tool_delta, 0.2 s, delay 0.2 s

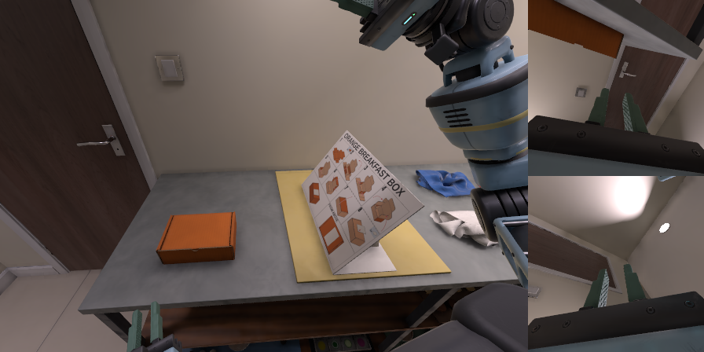R 93 -60 348, -96 -25 -8, 24 -68 -69, 26. L -240 468 174, -42 6 91, -90 11 -42, 24. Base. Head -19 35. Camera 1400, 0 58 82, 100 0 0

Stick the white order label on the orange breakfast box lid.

R500500500 L500500500 B459435566
